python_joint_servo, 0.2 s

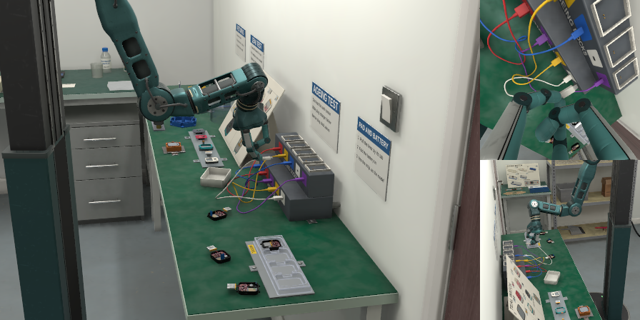R joints -13 13 96 31 -108 71, 464 125 157, 29 -6 -96, 58 -79 22, 7, tips 0 -7 146, -18 -11 98, -6 4 146. Torso joints 836. Base. Camera 383 -1556 775, 1 94 -35, 100 -1 1
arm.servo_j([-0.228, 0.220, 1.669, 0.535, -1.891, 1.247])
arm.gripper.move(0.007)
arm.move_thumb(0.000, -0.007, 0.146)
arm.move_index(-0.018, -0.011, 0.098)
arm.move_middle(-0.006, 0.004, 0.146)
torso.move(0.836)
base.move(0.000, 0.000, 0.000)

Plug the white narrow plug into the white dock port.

arm.servo_j([-0.216, 0.338, 1.419, 0.522, -1.847, 1.166])
arm.gripper.move(0.000)
arm.move_thumb(0.000, 0.001, 0.141)
arm.move_index(-0.019, -0.011, 0.099)
arm.move_middle(0.007, -0.004, 0.137)
